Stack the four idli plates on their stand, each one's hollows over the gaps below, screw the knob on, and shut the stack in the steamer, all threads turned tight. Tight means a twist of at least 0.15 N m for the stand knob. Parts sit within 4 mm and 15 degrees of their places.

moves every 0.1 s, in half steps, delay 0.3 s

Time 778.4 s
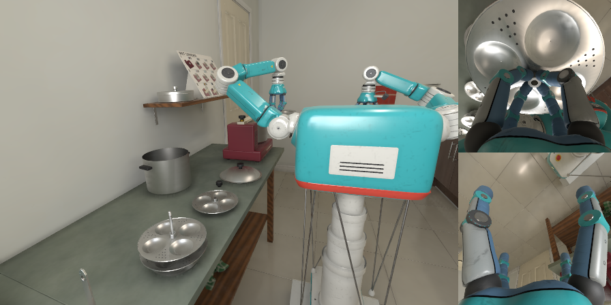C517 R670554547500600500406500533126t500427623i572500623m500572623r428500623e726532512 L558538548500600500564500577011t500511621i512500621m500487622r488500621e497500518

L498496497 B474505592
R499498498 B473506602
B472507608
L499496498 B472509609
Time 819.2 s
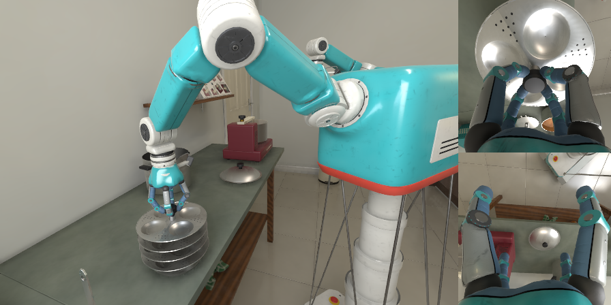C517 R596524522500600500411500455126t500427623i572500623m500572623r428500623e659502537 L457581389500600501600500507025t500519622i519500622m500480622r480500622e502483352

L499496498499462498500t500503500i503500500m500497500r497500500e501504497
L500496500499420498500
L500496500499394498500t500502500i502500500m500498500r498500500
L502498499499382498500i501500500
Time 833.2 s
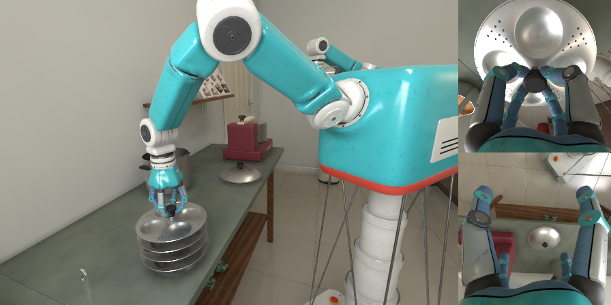C517 R596524522500600500411500455126t500427623i572500623m500572623r428500623e659502537 L457581388499600501513499599024t500519622i519500622m500482622r481500622e501480356

Lt499471480m497538470
L502508499500506500500t499471480m497538470
Lt499471480m497538470
Lt499471480m497538470
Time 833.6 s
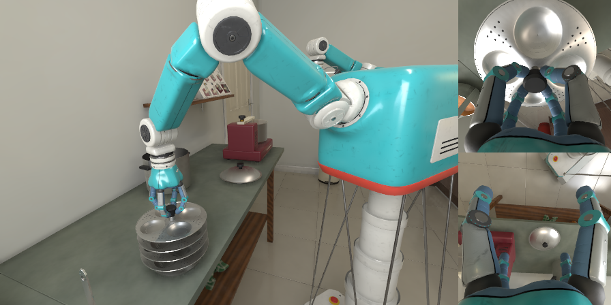C517 R596524522500600500411500455126t500427623i572500623m500572623r428500623e659502537 L457581388500600501514499599024t500519622i519500622m500482622r481500622e501480356

Lt499471480m497538470
Lt499471480i465500475m497538470
Lt499471480m497538470
L499492498499496498500t499471480m496538470
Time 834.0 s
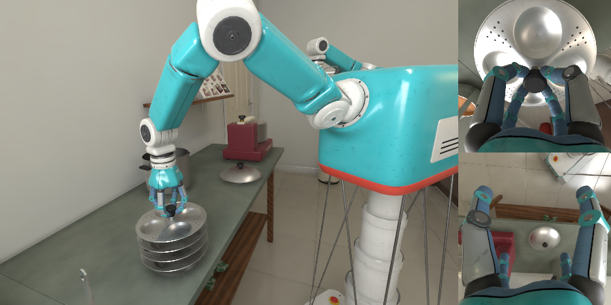C517 R596524522500600500411500455126t500427623i572500623m500572623r428500623e659502537 L457581388499600501515499599024t500519622i519500622m500482622r481500622e501480356

L496464498499484498500t499471480m496538470
L490432494501470502500t499471480m496538470r541500466
L489410490501460502500t499471480m496538470
L484404484500454500500t499471480m496538470
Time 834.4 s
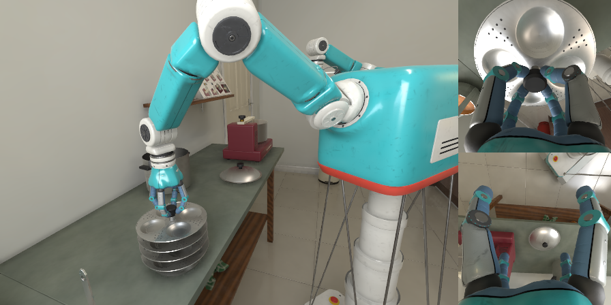C517 R596524522500600500411500455126t500427623i572500623m500572623r428500623e659502537 L457581388500600500514500599024t500519622i519500622m500482622r481500623e501480356

L473412478500452500500t499471480m496538470
L468420473500452500500t499471480m496538470r540500467
L466424469500452500500t499471480m496538470r540500466
L464426466498452501500t499471480m496538470
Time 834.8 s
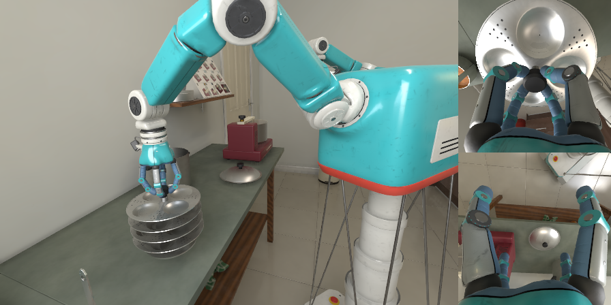C517 R596524522500600500411500455126t500427623i572500623m500572623r428500623e659502536 L453563386500600500481500598024t500519622i519500622m500482622r481500622e507474354

L461426465498452501500t499471480m496538470
L462428467500452500500t499471480m496538470
L463428468500454500500t499471480m496538470
L462426467498454501500t499471480m496538470
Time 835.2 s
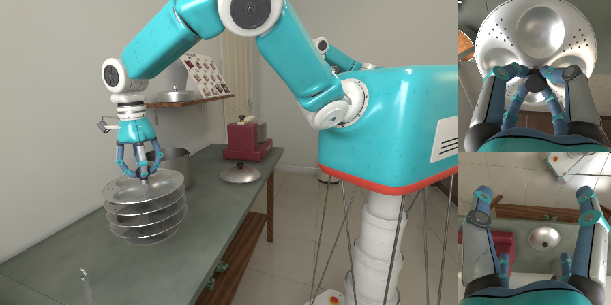C517 R596524522500600500411500455126t500427623i572500623m500572623r428500623e659502537 L446548379500600500447500585024t500519622i519500622m500482622r481500622e510471354

L462426467498452501500t499471480m496538470
L463432468501454502500t499471480m496538470
L468440473501462502500t499471480m496538470
L479456480498474501500t499471480m496538469
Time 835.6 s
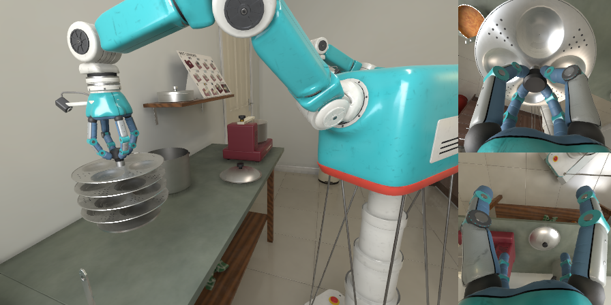C517 R596524522500600500411500455126t500427623i572500623m500572623r428500623e659502537 L438536373500600500424500565024t500519622i519500622m500482622r481500622e508471356

L492476491498488501500t499471480m496538469
L501490497t499471480m496538470r541500465
L503492498500500500500t499471480i466500475m496538470
Lt499471480m496538470r540500466
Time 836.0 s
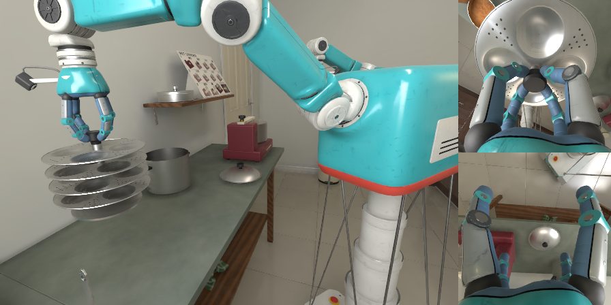C517 R596524522500600500411500455126t500427623i572500623m500572623r428500623e659502537 L431524367500600500408500540024t500519622i519500622m500482622r481500622e504473359

Lt499471480m496538470
Lt499471480m496538470
Lt499471480m496538469r541500465
Lt499471480m496538470
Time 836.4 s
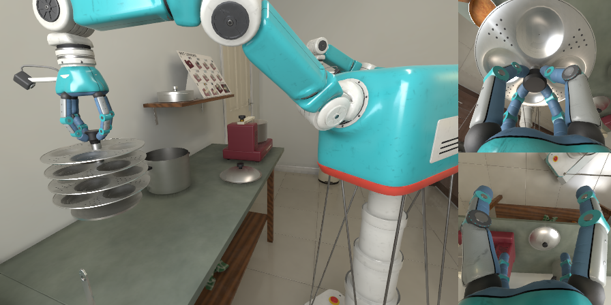C517 R596524522500600500411500455126t500427623i572500623m500572623r428500623e659502537 L431524367500600500408500539024t500519622i519500622m500482622r481500622e504473359

Lt499471480i466500476m496538470
Lt499471480m496538470r540500466 B502500500
Lt499471480m496538470 B511500500
Lt499471480m496538470 B525500500
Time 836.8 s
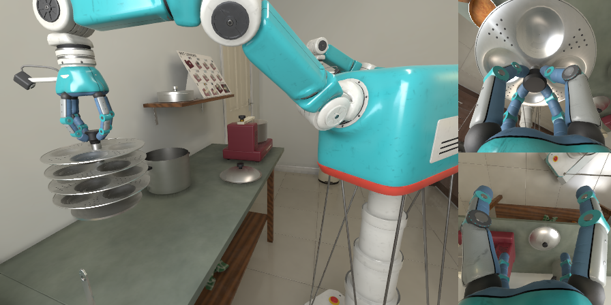C517 R596524522500600500411500455126t500427623i572500623m500572623r428500623e659502537 L431524367500600500408500539024t500519622i519500622m500482622r481500622e503473359

Lt499471480m496538470r541500465 B538500501
Lt499471480m496538470 B547500501
L499494505t499471480m496538470 B548500501
Lt499471480m496538470r540500466 B542500501
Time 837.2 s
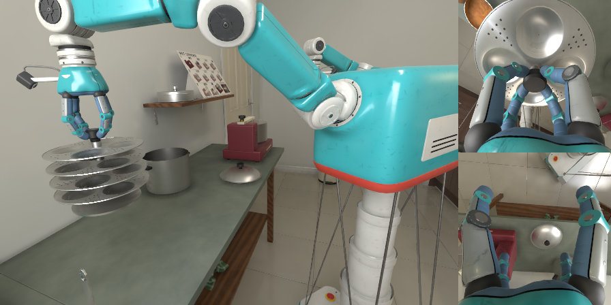C517 R593524528500600500411500455126t500427623i572500623m500572623r428500623e657502541 L428524372500600500408500539024t500519622i519500622m500482622r481500622e501473364

Lt499471480m495538470 B530500501
Lt499471480m495538470 B515500500
Lt499471480m495538469r541500465 B505500492
Lt499471480m495538469 B501500477
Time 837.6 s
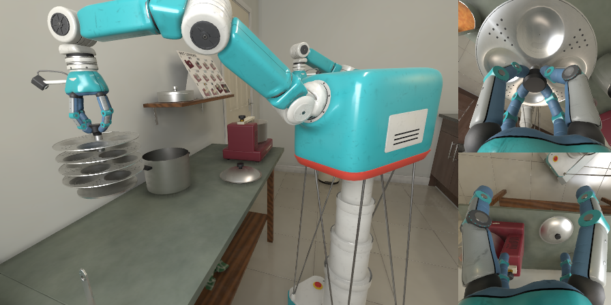C517 R583525546501600500411500455126t500427623i572500623m500572623r428500623e648502558 L419524391500600499408501540024t500519622i519500622m500482622r481500622e492473381

L503492501t499471480m495538470 B500500457
R503500505 L501494509t499471480m495538470 B499500441
L501494509t499471480m495538469 B499499433
Lt499471480m495538469 B499498431
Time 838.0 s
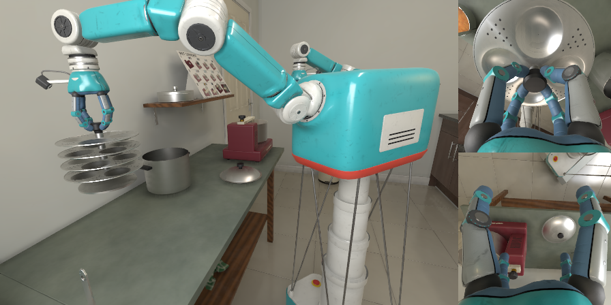C517 R586524547500600500409500458126t500427623i572500623m500572623r428500623e648502561 L416524398500600500410500543024t500519622i519500622m500482622r481500622e489473387

L502492499t499471480m495538469r540500466 B499495437
Lt499471480m495538470 B500493443
Lt499471480m495538470r541500465 B500492454
Lt499471480m495538469 B500491470
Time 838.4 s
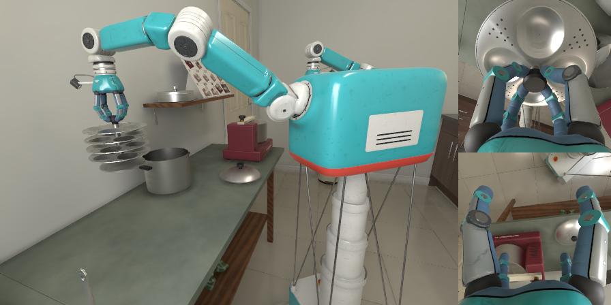C517 R605524550500600500403500476126t500427623i572500623m500572623r428500623e667502552 L409524436500600500419500559024t500519622i519500622m500482622r481500622e479473410

L500494493t499471480m495538469r540500466
R498496497 Lt499471480i466499477m495538470
R500496496 L501492490t499471480m495538469
Lt499471481m495538470r541500465
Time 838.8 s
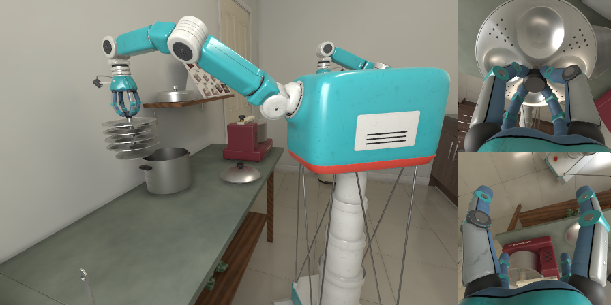C517 R616524550500600500401500487126t500427623i572500623m500572623r428500623e680502543 L408524460500600499427500568024t500519622i519500622m500482622r481500622e474473428

Lt499471481m495538470
Lt499471480m495538469
Lt499471480m495538469
Lt499471480m495538469
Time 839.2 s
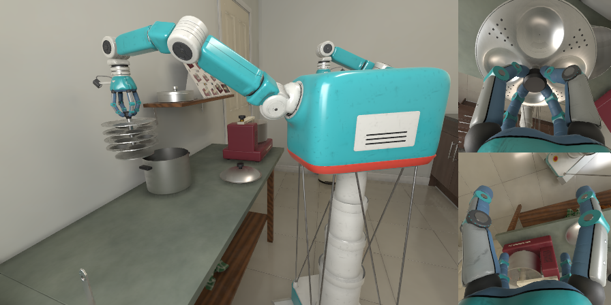C517 R616524550500600500401500488126t500427623i572500623m500572623r428500623e680502543 L408524460500600499427500568024t500519623i519500622m500482622r481500622e474473429

Lt499471480m495538469
Lt499471480m495538469
Lt499471480m495538469 B500500500
Lt499471480m495538469
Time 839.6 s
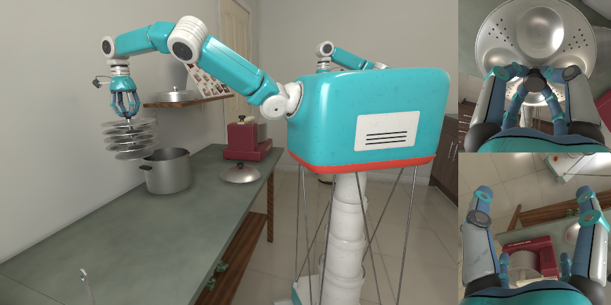C517 R615524550500600500401500487126t500427623i572500623m500572623r428500623e680502543 L408524459500600500427500568024t500519623i519500622m500482622r481500622e474473428

Lt499471481m495538470
Lt499471481i467499477m495538470
Lt499471480i467499477m495538470r540499466
Lt499471480m495538469
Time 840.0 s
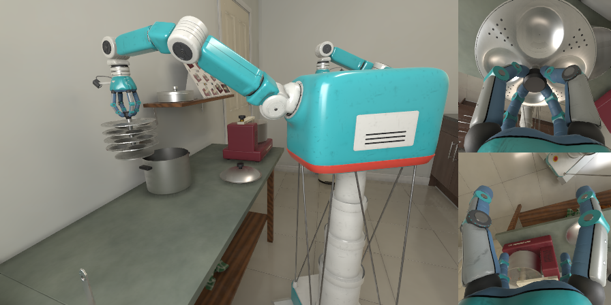C517 R615524551500600500401500487126t500427623i572500623m500572623r428500623e680502544 L408524460500600499427500568024t500519623i519500622m500482622r481500622e474473429

Lt499471480i467499477m495538470r541500465
L503492501t499471480i467499477m495538470
L502492499t499471480i467499477m495538470
Lt499471480i467499477m495538470
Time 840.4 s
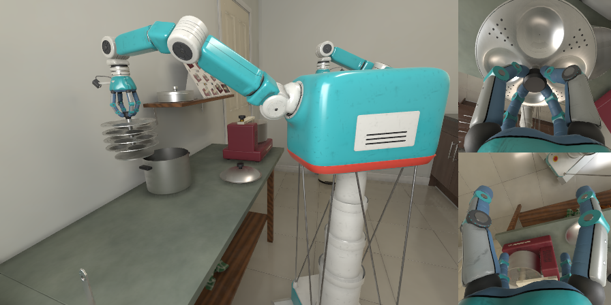C517 R615524551500600500401500487126t500427623i572500623m500572623r428500623e680502543 L408524459500600499427500568024t500519623i519500622m500482622r481500622e474473428

L504494511500498500500t499471480i467499477m495538470r540499466
L511494535500494500500t499471480i467499477m495538470
L518494559500492500500t499471480i467499477m495538470r541499465
L523494579500488500500t499471480i467499477m495538470
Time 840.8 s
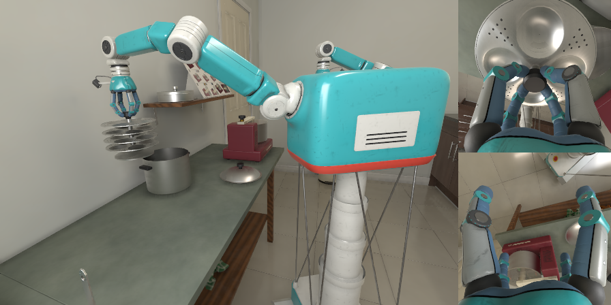C517 R615524551500600500401500487126t500427623i572500623m500572623r428500623e680502543 L408524459500600500427500568024t500519623i519500622m500482622r481500622e474473428

L527496591502486499500t499471480i467499477m495538470
L528496595502486499500t499471480i467499477m495538469
L525496587500486500500t499471480i467499477m494538470r540499466e467550531
L522496573500488500500t499471480i467499477m494538470e459576529
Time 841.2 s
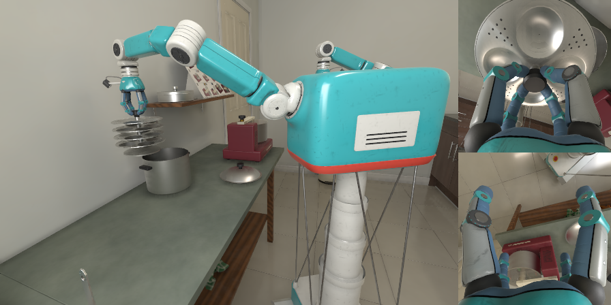C517 R615524551500600500401500487126t500427623i572500623m500572623r428500623e680502543 L412525473500600499422501562024t500519623i519500622m500482622r481500622e472475432

L516496560503490501500t499471480i467499477m494538469e454602532
L515500558504490500500t499471480i467499477m494538470r541499465e461608544
L522504582503488501500t499471480i467499477m494538470e476586570
L525514587501486502500t499471480i467499477m494538469e490548571
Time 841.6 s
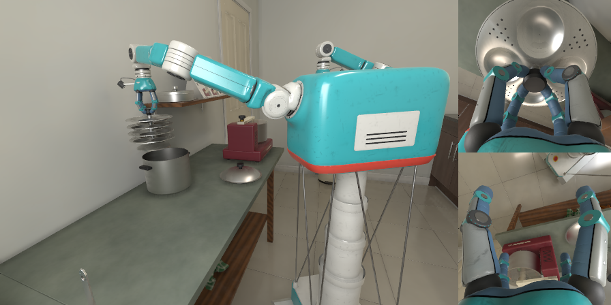C517 R615524551500600500401500487126t500427623i572500623m500572623r428500623e680502543 L416525490501600498417501555024t500519623i519500622m500482622r481500622e465485439

L520522562501490502500t499471480i467499477m494538470r540499467e498518540
L512526532503494501500t499471480i467499477m494538470r540499466e502506511
L505514509502496499500t499471480i467499477m494538470
Lt499471480i467499477m494538469
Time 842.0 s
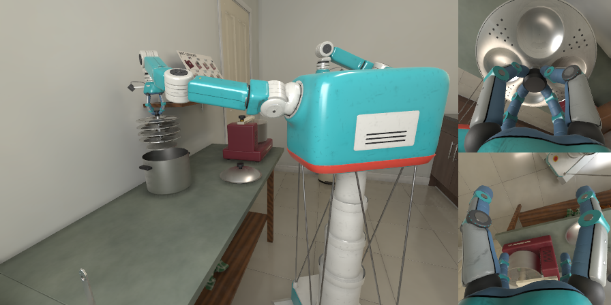C517 R615524551500600500401500487126t500427623i572500623m500572623r428500623e680502543 L420530507501600499411501546024t500519623i519500622m500482622r481500622e459503451

Lt499471481m494538470r541499465
Lt499471480i467499477m494538469
Lt499471480i467499477m494538469
Lt499471481i467499478m494538470r540499466
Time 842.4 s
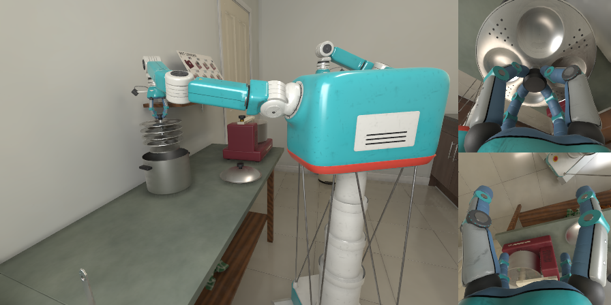C517 R615524551500600500401500487126t500427623i572500623m500572623r428500623e680502543 L421534510501600500410501544024t500519623i519500622m500482622r481500622e459504453

L501492495t499471481i467499478m494538470
L503490494t499471480m494538469r540499465
Lt499471480i467499477m494538469
Lt499471480i467499477m494538470
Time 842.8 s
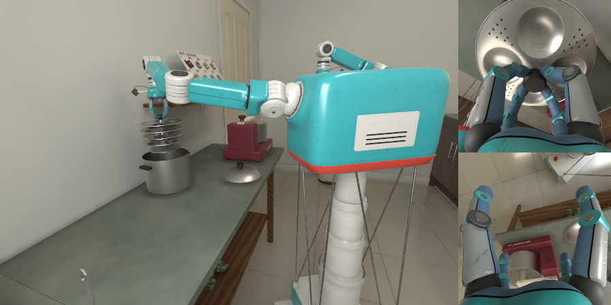C517 R615524551500600500401500487126t500427623i572500623m500572623r428500623e680502543 L421534510501600500410501544024t500519623i519500622m500482622r481500622e459504453

Lt499471480i467499477m494538469
Lt499471481i467499478m494538470
Lt499471481i467499478m494538470
Lt499471481i467499478m494538470
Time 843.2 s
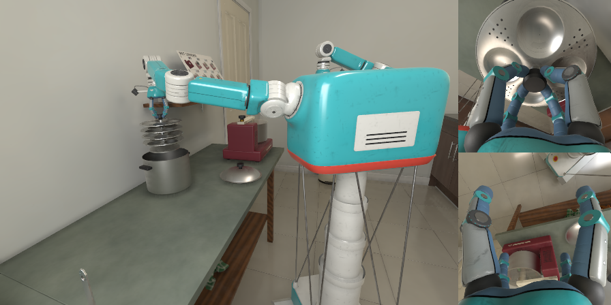C517 R615524551500600500401500487126t500427623i572500623m500572623r428500623e680502543 L421533509501600500410501544024t500519623i519500622m500482622r481500622e459503452

Lt499471480i467499477m494538469
Lt499471480m494538469
L502502496t499471481i467499478m494538470
L502520496498500501500t499471481i467499478m494538470
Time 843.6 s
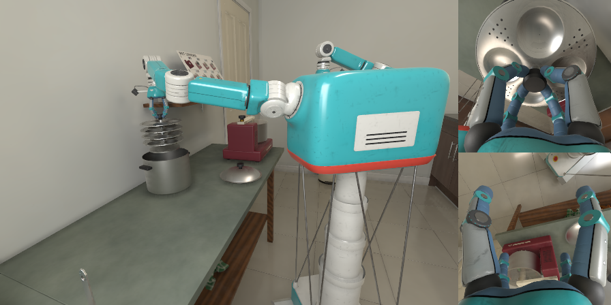C517 R615524551500600500401500487126t500427623i572500623m500572623r428500623e680502543 L421533509501600500410501544024t500519623i519500622m500482622r481500622e459503452

L504538495t499471481i467499478m494538470
L502554496498500501500t499471480i467499478m494538470r540499466
L502560496t499471481i467499478m494538470
L502562496t499471480i467499478m494538470r540499466
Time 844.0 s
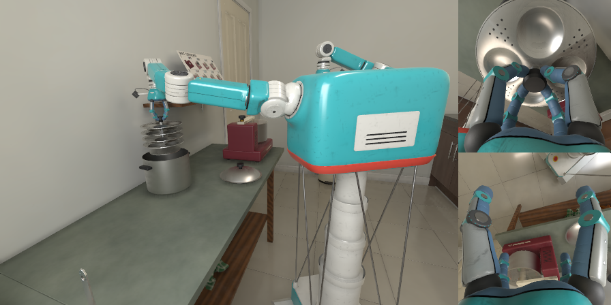C517 R615524551500600500401500487126t500427623i572500623m500572623r428500623e680502543 L421537509501600499410501544024t500519623i519500622m500482622r481500622e459504451

L502562496t499471480i468499478m494538470r540499465
L502564499t499471481i468499478m494538470
L502564499t499471481i468499478m494538470
L501564497t498471481i468499478m494538470
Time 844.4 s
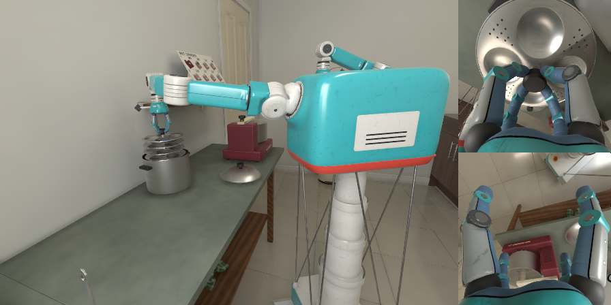C517 R615524551500600500401500487126t500427623i572500623m500572623r428500623e680502543 L421552509500600498410501544024t500519623i519500622m500482622r481500622e458506448

L501558497t498471480i468499478m494538470r540499466
L501552497t498471480i468499478m494538470r540499466
L502538499t498471480i468499478m494538470r540499465
L502514499t498471481i468499478m494538470
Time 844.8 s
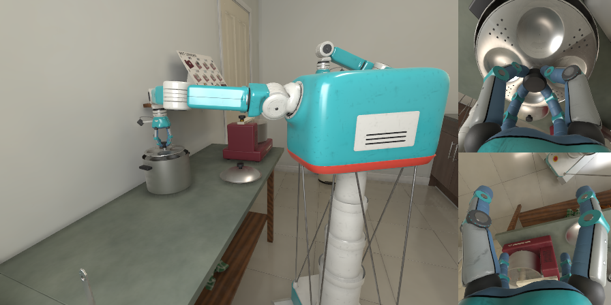C517 R615524551500600500401500487126t500427623i572500623m500572623r428500623e680502543 L421568509500600498410501544024t500519623i519500622m500482622r481500622e458511447

L501496497t498471480i468499478m494538470
Lt498471480i468499478m494538470r540499466
Lt498471480i468499478m494538470r540499466
Lt498471480i468499478m494538470r540499465
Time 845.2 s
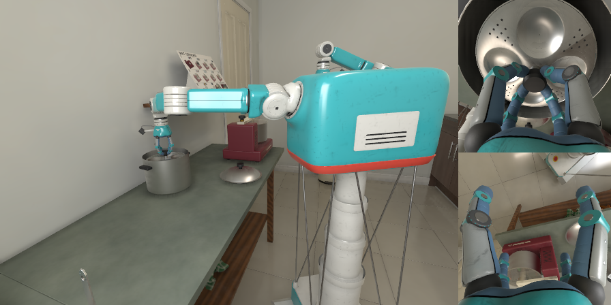C517 R615524551500600500401500487126t500427623i572500623m500572623r428500623e680502543 L421576509500600498410501544024t500519623i519500622m500482622r481500622e457515447

Lt498471481i468499478m493538470
L503492501t498471481i468499478m493538470
Lt498471480i468499478m493538470r540499466
Lt498471480i468499478m493538470r540499466
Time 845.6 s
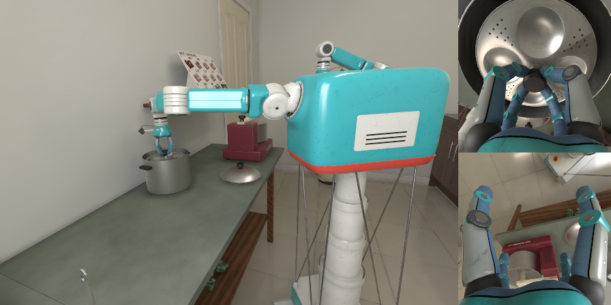C517 R615524551500600500401500487126t500427623i572500623m500572623r428500623e680502543 L421576509500600498410501544024t500519623i519500622m500482622r481500622e457515447

Lt498471480i468499478m493538470r540499466
Lt498471480i468499478m493538470r540499465
Lt498471480i468499478m493538470r540499465
Lt498471480i468499478m493538470r540499466
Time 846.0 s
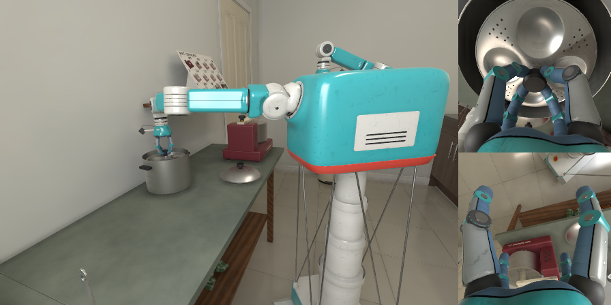C517 R615524551500600500401500487126t500427623i572500623m500572623r428500623e680502543 L421576509500600498410501544024t500519623i519500622m500482622r481500622e457515447

Lt498471480i468499478m493538470r540499466
L502494499t498471480i468499478m493538470r540499466
L502498499t498471480i468499478m493538470r540499465
L501502497t498471480i468499478m493538470r540499465
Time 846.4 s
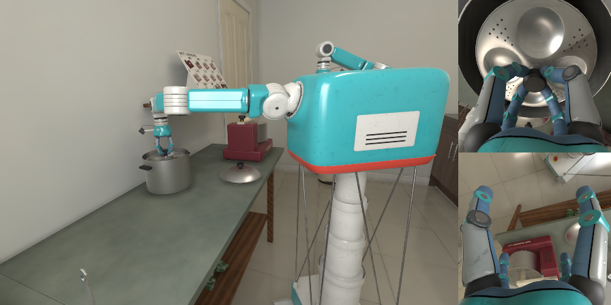C517 R615524551500600500401500487126t500427623i572500623m500572623r428500623e680502543 L421576509500600498410501544024t500519623i519500622m500482622r481500622e457515447

L501504497501500497500t498471480i468499478m493538470r540499466
L502504496t498471480i468499478m493538470r540499466
L503504498500500500500t498471480i468499478m493538470r540499465
L502504499t498471480i468499478m493538470r540499466
